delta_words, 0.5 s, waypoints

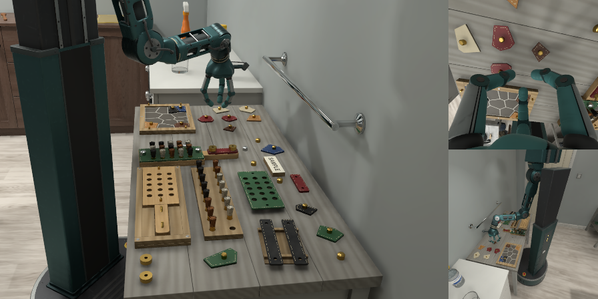R 2 488 1398, -1 100 0, -18 0 -98, 33, tips 0 -25 152, 21 12 152, -22 13 152. Base. Camera 576, 2 43 90, 100 -5 0

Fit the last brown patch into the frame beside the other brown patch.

R right 45 down 38 near 28 cw 27 close 1t500501500i500500500m500500500 B500500500
